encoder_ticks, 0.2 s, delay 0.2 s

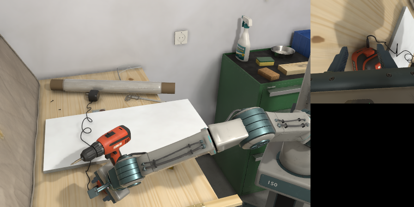R joints 21 62 -36 58 -8 48 163, 564 -548 63, -14 -63 -76, -18 -74 65, 58. Torso joints 479. Camera 1103 -43 830, -74 -42 -52, -49 87 0
2290,2753,1641,2709,1960,2594,3900,58,479

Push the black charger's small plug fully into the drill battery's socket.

2206,2669,1637,2787,1964,2615,3912,76,479
